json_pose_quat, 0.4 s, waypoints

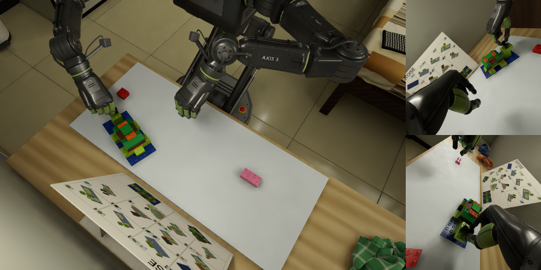R 569 -29 101, 1 0 -100, 29 96 1, 3, tips 15 34 124, 16 60 125, 7 45 63, -10 42 56, -22 42 51. L 453 203 169, 0 1 -100, -96 28 0, 5, tips 15 -32 125, 15 -61 126, 6 -44 74, -10 -40 66, -22 -39 59. Base. Camera 808 480 877, -39 -25 -89, -58 81 3
{"right": {"position": [0.569, -0.029, 0.101], "rotation": [0.003, 0.145, 0.989, 0.002], "gripper": 0.003, "thumb": [0.015, 0.034, 0.124], "index": [0.016, 0.060, 0.125], "middle": [0.007, 0.045, 0.063], "ring": [-0.010, 0.042, 0.056], "little": [-0.022, 0.042, 0.051]}, "left": {"position": [0.453, 0.203, 0.169], "rotation": [0.002, -0.601, 0.799, 0.002], "gripper": 0.005, "thumb": [0.015, -0.032, 0.125], "index": [0.015, -0.061, 0.126], "middle": [0.006, -0.044, 0.074], "ring": [-0.010, -0.040, 0.066], "little": [-0.022, -0.039, 0.059]}, "base": [0.000, 0.000, 0.000]}

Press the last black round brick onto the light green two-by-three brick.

{"right": {"position": [0.568, -0.029, 0.099], "gripper": 0.000, "thumb": [0.016, 0.048, 0.120], "index": [0.018, 0.046, 0.120], "middle": [0.007, 0.044, 0.063], "ring": [-0.010, 0.043, 0.056], "little": [-0.021, 0.041, 0.052]}, "left": {"rotation": [0.003, -0.601, 0.799, 0.002], "index": [0.016, -0.061, 0.125], "little": [-0.021, -0.039, 0.060]}}
